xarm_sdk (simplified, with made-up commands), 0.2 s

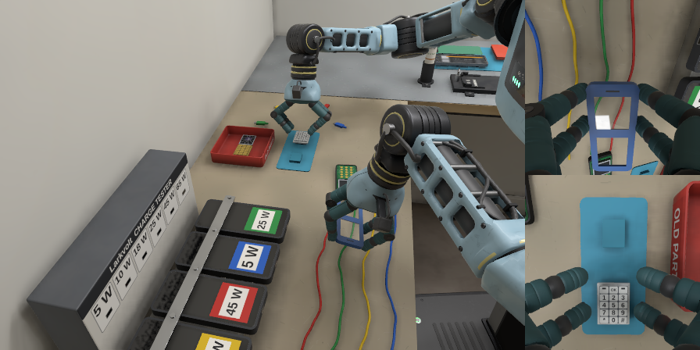R 476 -259 38, 8 32 -94, 97 -24 0, 38, tips 19 -27 112, 19 27 112, -19 27 111, -19 -27 111. L 420 103 69, 30 -11 -95, 94 -14 31, 40, tips 19 28 130, 19 -28 131, -19 -28 131, -19 28 131. Base. Camera 541 599 577, 3 -79 -61, -100 1 -6
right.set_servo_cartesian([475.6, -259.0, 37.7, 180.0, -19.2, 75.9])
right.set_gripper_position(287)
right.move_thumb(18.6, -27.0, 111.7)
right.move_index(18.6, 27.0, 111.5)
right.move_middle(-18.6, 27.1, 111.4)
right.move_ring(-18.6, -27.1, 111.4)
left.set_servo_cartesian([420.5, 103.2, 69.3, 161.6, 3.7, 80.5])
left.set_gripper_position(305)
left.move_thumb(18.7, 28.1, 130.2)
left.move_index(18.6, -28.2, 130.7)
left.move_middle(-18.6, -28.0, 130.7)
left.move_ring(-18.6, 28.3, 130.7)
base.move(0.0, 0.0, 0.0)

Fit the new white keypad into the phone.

right.set_servo_cartesian([475.0, -265.4, 16.0, 180.2, -19.6, 75.3])
right.set_gripper_position(266)
right.move_thumb(18.6, -26.0, 109.7)
right.move_index(18.6, 26.0, 109.5)
right.move_middle(-18.6, 26.1, 109.4)
right.move_ring(-18.6, -26.1, 109.4)
left.set_servo_cartesian([420.4, 103.2, 69.4, 161.6, 3.8, 80.5])
left.set_gripper_position(192)
left.move_thumb(18.7, -14.4, 109.0)
left.move_index(18.6, 28.3, 78.9)
left.move_middle(-18.6, 28.6, 78.9)
left.move_ring(-18.6, -29.3, 83.6)
